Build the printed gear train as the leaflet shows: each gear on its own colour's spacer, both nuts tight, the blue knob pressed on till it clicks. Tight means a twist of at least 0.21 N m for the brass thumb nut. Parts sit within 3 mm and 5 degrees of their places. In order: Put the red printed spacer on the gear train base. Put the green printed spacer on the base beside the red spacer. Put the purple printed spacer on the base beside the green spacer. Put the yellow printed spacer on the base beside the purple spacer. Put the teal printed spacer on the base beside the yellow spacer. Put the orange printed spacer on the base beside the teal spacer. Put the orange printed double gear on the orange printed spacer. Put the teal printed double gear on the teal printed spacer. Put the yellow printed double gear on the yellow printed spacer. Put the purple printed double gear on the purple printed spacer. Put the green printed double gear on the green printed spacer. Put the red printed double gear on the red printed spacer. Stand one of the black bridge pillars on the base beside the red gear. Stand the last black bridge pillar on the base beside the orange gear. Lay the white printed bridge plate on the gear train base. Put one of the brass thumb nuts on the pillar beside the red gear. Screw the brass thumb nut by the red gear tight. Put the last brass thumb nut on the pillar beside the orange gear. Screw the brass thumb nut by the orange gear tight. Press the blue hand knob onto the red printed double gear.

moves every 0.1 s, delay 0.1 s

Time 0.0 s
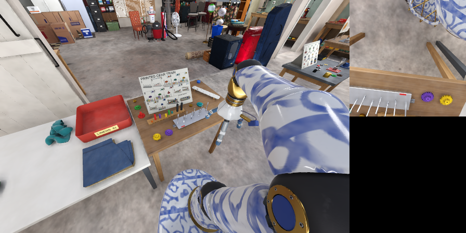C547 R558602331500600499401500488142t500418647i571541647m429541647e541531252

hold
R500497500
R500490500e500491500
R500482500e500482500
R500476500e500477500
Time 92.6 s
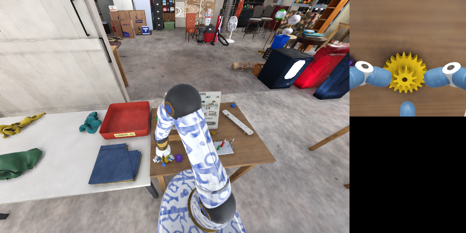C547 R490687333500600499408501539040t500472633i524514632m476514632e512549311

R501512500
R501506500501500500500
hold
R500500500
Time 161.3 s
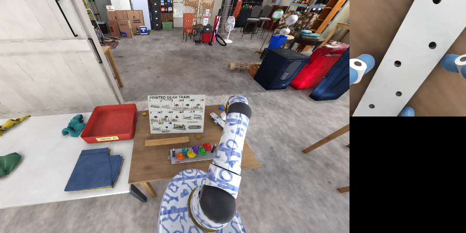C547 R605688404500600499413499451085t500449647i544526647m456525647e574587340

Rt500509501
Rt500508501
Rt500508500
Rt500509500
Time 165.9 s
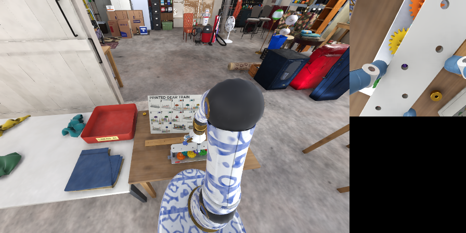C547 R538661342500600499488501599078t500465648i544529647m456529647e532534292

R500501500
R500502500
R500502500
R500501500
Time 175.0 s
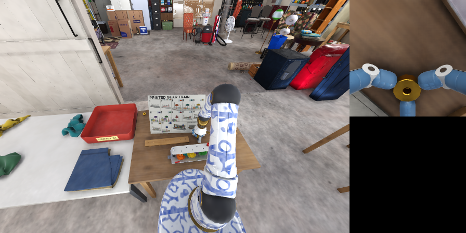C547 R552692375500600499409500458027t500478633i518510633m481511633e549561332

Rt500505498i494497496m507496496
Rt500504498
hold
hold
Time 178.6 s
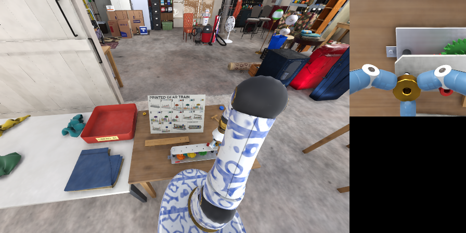C547 R571664345499600497408500539025t500478632i517510632m483510632e550538302

hold
R500502500e497501504
R500504500
R500505500
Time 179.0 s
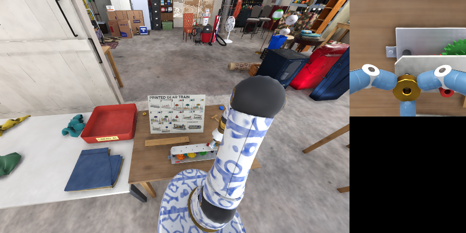C547 R571666345499600497408500539025t500478632i517510632m483510632e549538303

R500504500
R500503500
R500502500
R500501501
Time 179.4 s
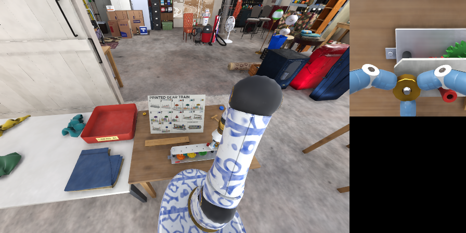C547 R571667345499600497408500539025t500478632i518510632m483510632e549539304

Rt500504497i493497496m506496496
Rt500505497i492496495m507496496
Rt500506497i491496495m508495496
Rt500504498i493497497m506497497
Rt500501499i498499499m502499499
Rt500499500i501500500m499500500
R500499500t500499500i501501500m499501500
R500498500t500498500i501501500m498501500
R500493500t500498500i502502500m498501500
R500487500t500494500i505504500m495503500
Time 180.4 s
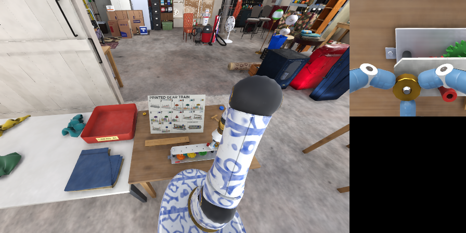C547 R571667345499600497408500539029t500476632i519510633m481511632e549539304

R500484500t500496500i505504500m494503500
R500485500
R500490500
hold
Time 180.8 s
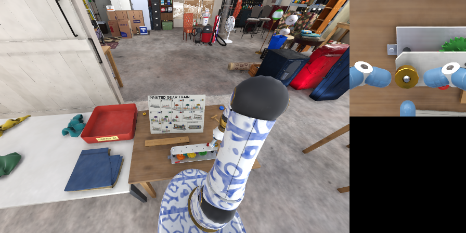C547 R571661345499600497408500539040t500472632i524514633m476514632e548537299

Rt500500501
hold
Rt500499501m500500501
Rt500494505i506503505m494503506
Rt500478513i520511514m480512514
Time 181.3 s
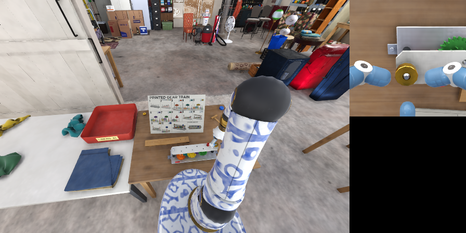C547 R571660345499600497408500539042t500471633i525515633m475514633e548536298

Rt500464514i531518514m469518514
Rt500456507i535520508m466520508
Rt500471501
Rt500485498i515509498m485509498
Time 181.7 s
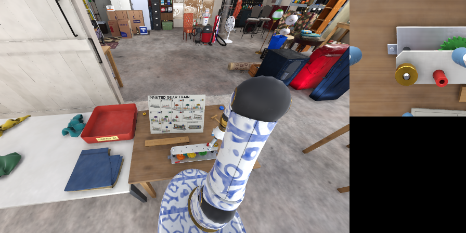C547 R571660345499600497408500539126t500427649i561535648m439535649e548536298

hold
Rt500498499
R500500500500499500500t500503500i499499500m501499500
R500500500500493500500t500512500i493496500m507496500
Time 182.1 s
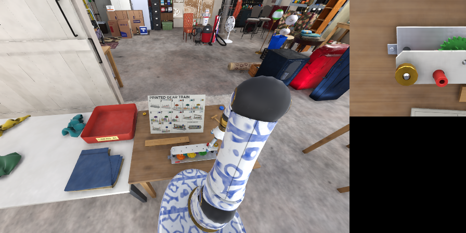C547 R571660345499600497408500539142t500419647i570541647m430541647e548536298

R500500500500486500500t500513500i490494500m510494500
R500499500500483500500t500510499i491495499m509495499
R500499500500482500500t500506499i491495499m509495499
R500500500500482500500t500504500i490494500m509495500
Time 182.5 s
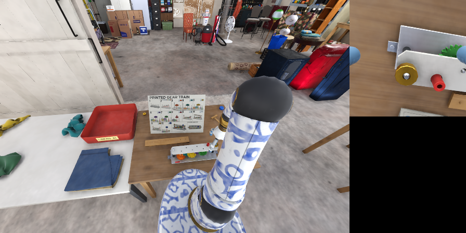C547 R571660345499600497402500520119t500433647i559534647m441534647e549536298

R500500500500482500500t500504500i489494500m510494500
R500500500500482500500t500506500i489494500m510494500
R500500500500482500500t500507500i489494500m510494500
R500500500500482500500t500508500i489494500m510494500
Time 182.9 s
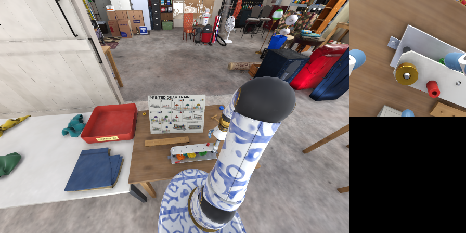C547 R571660345500600497400500493095t500440646i546527646m453527647e549536298

R500500499500482500500t500508500i490494500m510494500
R499500499500482500500t500509500i490494500m510494500
R500500500500482500500t500509500i490494500m511494500
R500499500500482500500t500510500i490494500m511494500
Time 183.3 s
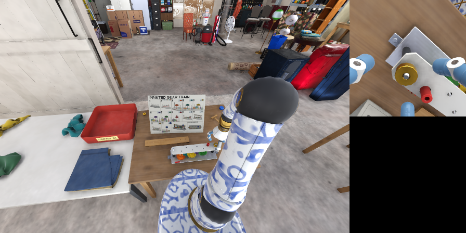C547 R571660345501600497406500466070t500451647i534520647m465520647e550536297

R500499500500482500500t500512500i496497500m506497500
R500500499500482499500t500512500i496497500m505497500
R500500499500482499500t500512500i497498500m503498500
R500500500500482500500t500501500i496498499m504497499
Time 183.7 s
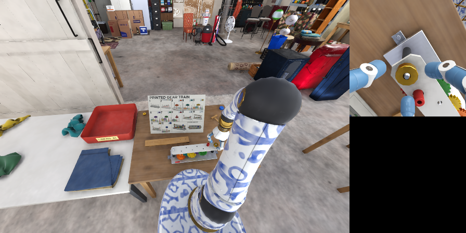C547 R571660345502600497418500442048t500465647i526515647m474515647e551536297

R500500500500482500500t500504498i491495497m509495497
R500500499500482500500t500504500i499500500m501500500
R499500499500482500500t500505499i498499499m503499499
R500503500500489501500t500499501i504502502m496502502
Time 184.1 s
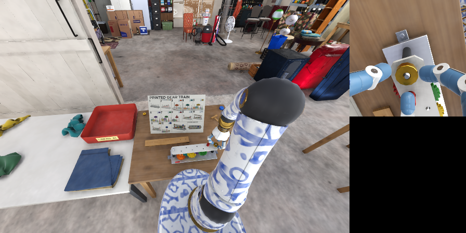C547 R571660345503600498437500422036t500471646i521512645m479512646e552536296

R501507500501496501500t500500501
R501509500m497501501
R501509500501500501500m499501500
R501506500t500501500
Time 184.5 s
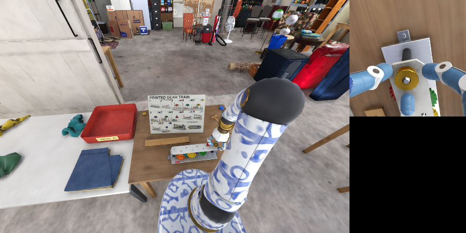C547 R571663345502600499443500418040t500471647i524514647m476514647e553537297

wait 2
Rm498501501
Rt500503500i497499500m500500501
R500499500t500506500i495497500m503498501
R500499500500503500500i495497500m504498500
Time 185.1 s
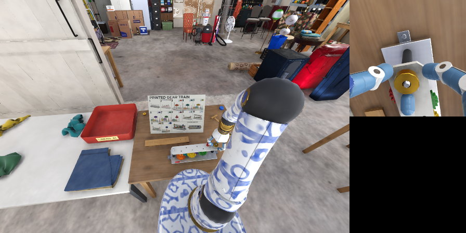C547 R571664345501600499442500418038t500473647i524514647m477513646e554537298

R500499500500521500500t500505500i495497500m505497500
R500499501500543501500t500501500i495497500m505497500
R499500501500555501500i495497500m501499500
R500500500500558500500t500504498i496498498m503498498
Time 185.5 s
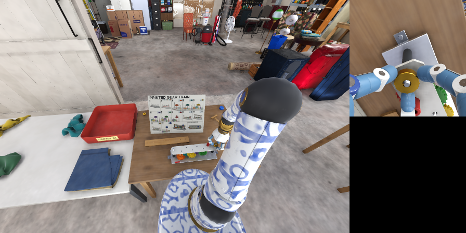C547 R571663345500600499420500440027t500477647i518510647m481511647e553537298

R500500500500558500500t500509497i490496495m508494496
R500500501500557500500t500512495i486494492m513491493
R500500501500557500500t500512495i485494492m514490492e488501505
R500499501500558500500
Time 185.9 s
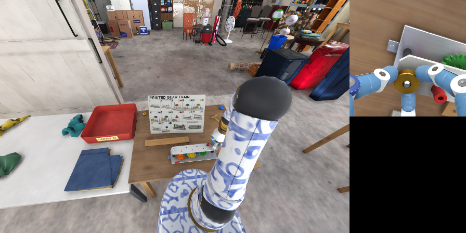C547 R571664345500600499402500521025t500479647i517509647m482511647e549537300

R500499500500558500500
R501499500501558501500
R501499500501557501500
R501499500500558500500
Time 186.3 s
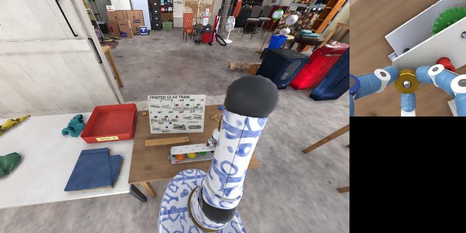C547 R571664345499600500452500588024t500479646i517509647m483511646e545538302

R501499500500557500500
R501499500500558500500e486502506
R501499500500558501500
R500499500500558500500
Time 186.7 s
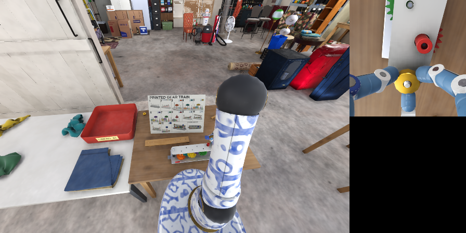C547 R571664345500600500534500594024t500479646i517509647m483511646e540538304

R501499499501558500500
R501500499501558500500
R500500499500557500500
R500499499500557500500e480507508
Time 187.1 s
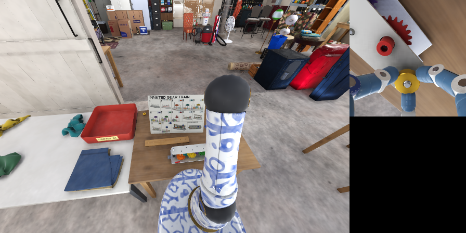C547 R572664345500600501594500535024t500479646i517509647m483511646e535540306

R500499499500557500500i485494492m512489493
R500500499500558500500
R500500499500558500500
R499499499500557500500
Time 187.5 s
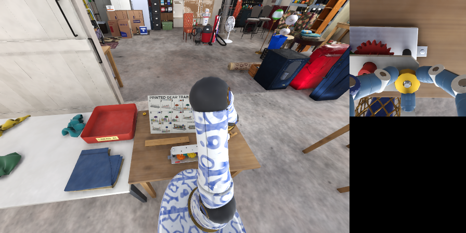C547 R572664345500600500588500453024t500479646i517509646m483510646e526543310

R499499499500557500500
R499500499500557500500e475516512
R499500499500557500500
R499499499500555500500
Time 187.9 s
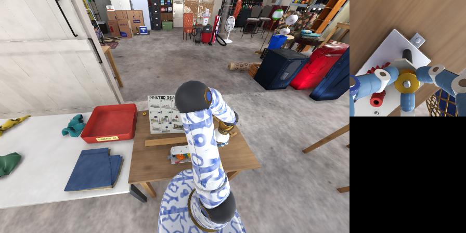C547 R571664345500600500523500403024t500479646i517509646m482510646e517549314

R499499499500536500500
R499500500500514500500
hold
R499499500500500500500
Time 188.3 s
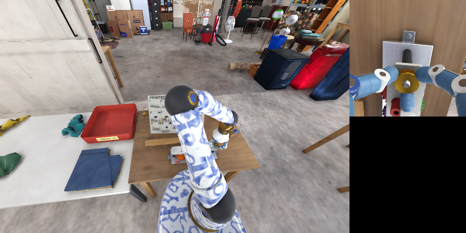C547 R571664345500600500469500405024t500479646i517509646m482510646e511554318

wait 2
Rt500509497i488495495m511493495
R500498500t500503499i495498498m504497498
R500495499t500499500i501500500m499500500
R499493500500496500500i501501500m499500500
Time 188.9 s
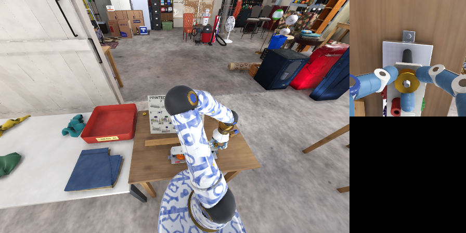C547 R571664345500600500469500405026t500478647i517510647m482510647e511554317

R500495500500476500500t500499500i501501500m499501500
R501498500500455500500t500498500i501501500m498501500
R501500500500445499500t500495500i505502500m495503500
R500500500500442499500i505503500
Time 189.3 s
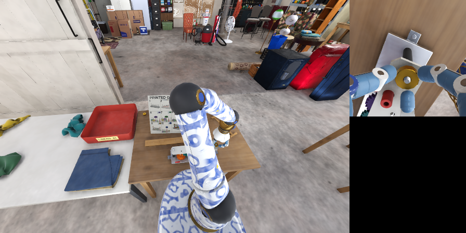C547 R571662345500600500512500401030t500476647i519511647m480511647e514550314

R500499500499442500500
R501499500499443500500e520489490
R501500501500443500500m499501500
R500500500500442500500
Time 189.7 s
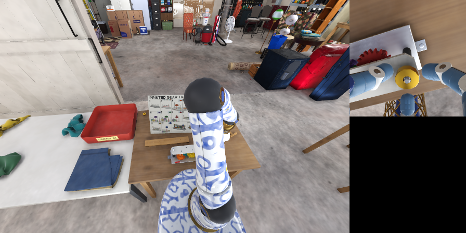C547 R571662345500600500583500444039t500472647i524514647m476513647e524543309

R500499501500443500500
R500499501500443500500
R500499500500443500500
R500500500500443500500
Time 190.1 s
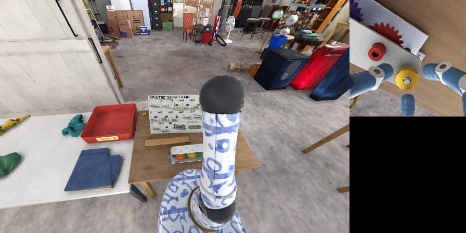C547 R571662345500600500593500536040t500472647i524514647m476514647e534539304

R500500500500443500500
R499500501500443500500
R499500500500443500500
R499499500500443500500e508498497
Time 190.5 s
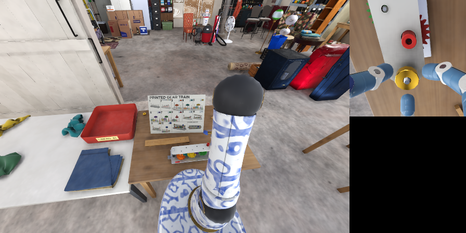C547 R571662346499600501544500590040t500472647i524514647m476514647e539538303

R500499500500443499500
R499500500500442499500
R500500499499442500500
R500500499499443500500
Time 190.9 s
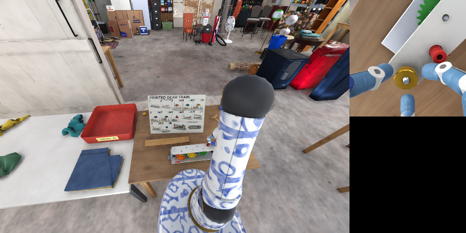C547 R571662345500600500461500592040t500472647i524514647m476514647e543537301

R500500500500443500500
R500500499500443499500
R500500499500442499500
R500500500500442500500
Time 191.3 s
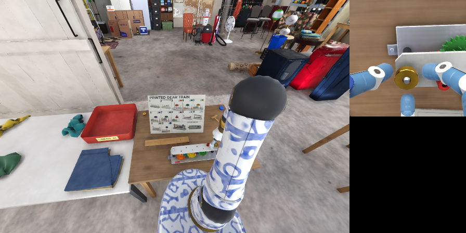C547 R571662345500600499402500522040t500472647i524514647m476514647e548537299

R500499500500443500500
R500500500500447500500
R500504500500466500500
R500508500501488500500
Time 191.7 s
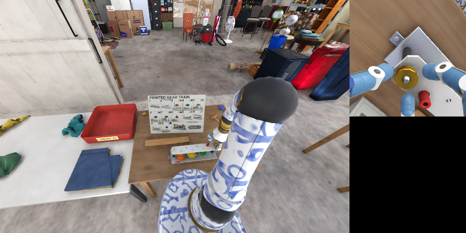C547 R571662345500600499411500455040t500472647i524514647m476514647e551537298

R500506500
R500502500500500501500
hold
hold
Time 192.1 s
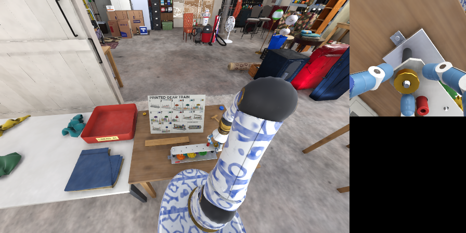C547 R571664345499600500413499451040t500472647i524514647m476514647e552537299

Rt500504500i497498500m503499500
Rt500506500i495497500m505497500
Rt500506500
Rt500506500i495497500m505497500
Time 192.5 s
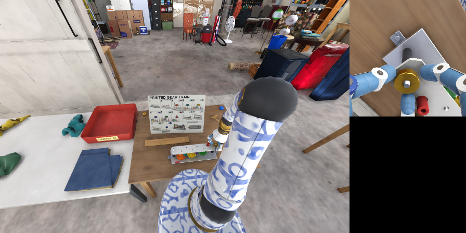C547 R571664345499600500413499451032t500476647i521512647m479512647e552537299

Rt500500499i495497500m505497500
Ri499499500m505497500
R499500500500504500500t500505499i497498499m502499499
R500500500500523500500t500510497i492495496m507496496
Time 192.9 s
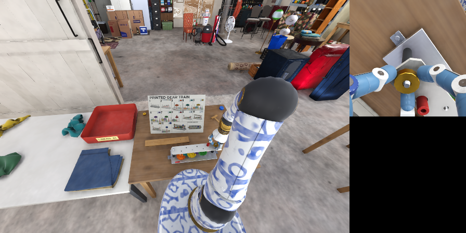C547 R571664345499600500412499452027t500476647i519510648m482510647e552537299

R500500500500544500500t500512496i488494494m509495495
R500500500500555500500i488494494m510494495e487500504
R500500500500557500500t500512495i487493493m511493494
R500500500500557500500t500512495i486492493m512492493
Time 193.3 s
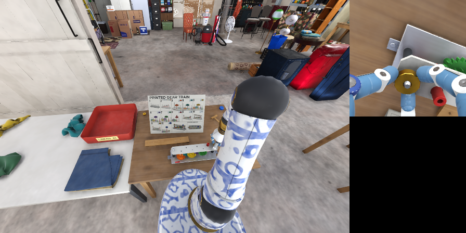C547 R571664345499600500401499514025t500479647i518510647m483510647e549537300

R500499500500557500500t500513495m513491493
R500499500500557501500
R501500500501557501500i486492493
R501500500500557500500
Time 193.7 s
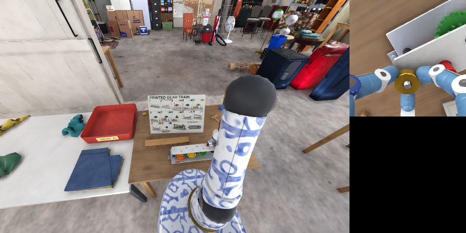C547 R571664345500600501454499589024t500479647i518510647m483510646e544538302

R500499500500557500500
R501499500500557500500e485503506
R501500499501557500500
R500500499501557500500
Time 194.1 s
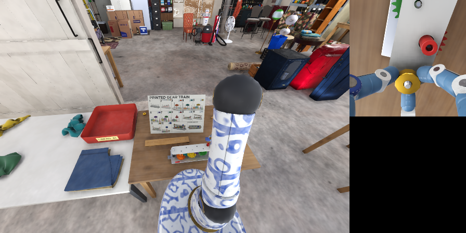C547 R572664345501600500526500597024t500480647i518510647m483510646e540539304

R501500499500557500500
R501500499500557501500
R500500499500558500500
R500500499500557500500e480507509
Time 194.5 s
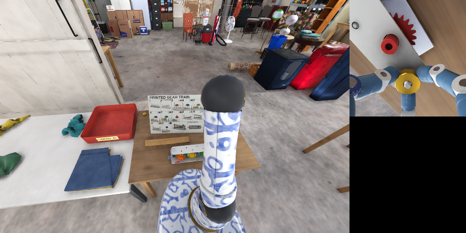C547 R572664345500600500589500545024t500480647i518510647m484510646e534540307

R500500499500556500500
R500500499500557500500
R500500499500557500500
R500500499500557500500i484492492m511490493e477513511
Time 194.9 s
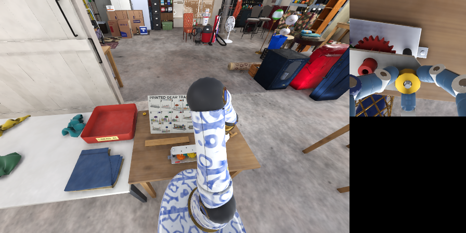C547 R571665345500600499593500463024t500479647i518510647m484510646e526544311

R500500499500557500500
R500500499500557500500
R499500499500557500500
R499500499500556500500
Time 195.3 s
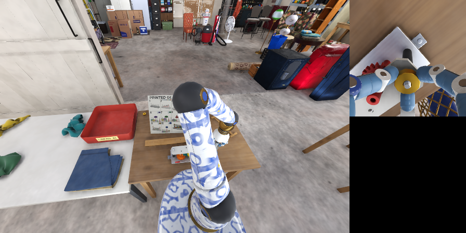C547 R571665345499600500534500406024t500479647i517510647m483509646e517550315

R499500499500557500500
R499500499500557500500e479522512
R499500499500556500500
R499500500500556501500
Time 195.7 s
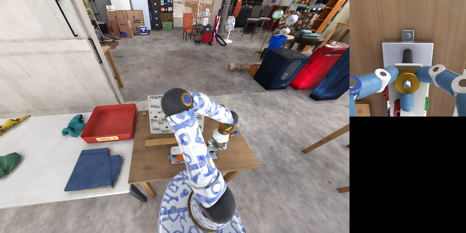C547 R571665345500600500452500412024t500479647i517510647m483509646e508557320

R499500500500553501500
R500500500499534500500
R500500499
R500500499500502500500
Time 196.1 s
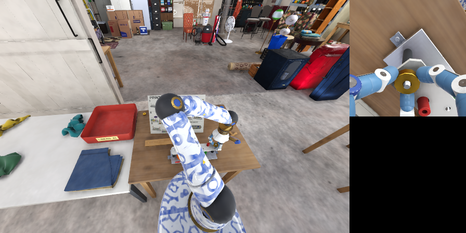C547 R571665345500600500410500456024t500479647i517510647m483509646e502565323

Rt500512495i488493494m511493494
Rt500509496i490494495m510494495
Rt500503499i497498499m503498499
R499498500t500499500i501500500m499500500
R499495500t500499500i501501500m499501500
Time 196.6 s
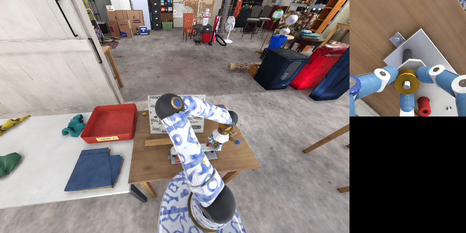C547 R571665345500600500410500456026t500478647i517510647m482509647e502565323

R500492500500496501500t500499500i501501500m499501500
R500493499500476500500t500499500i502501500m498501500
R501497499500455500500t500495499i505503500m495503500e510484492
R501500500500446500500
